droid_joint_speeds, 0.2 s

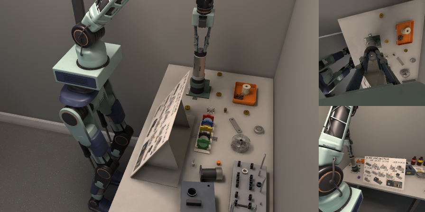R joints 11 37 54 96 -32 63 -44, 476 238 269, 0 1 -100, 99 11 1, 27. Torso joints 426. Base. Camera 697 -1123 1109, -22 71 -66, 95 30 0

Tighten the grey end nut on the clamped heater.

[-0.24, -0.17, -0.40, 0.00, 0.29, -0.12, 1.88, 1.00, 0.000, 0.000, 0.000, 0.00]
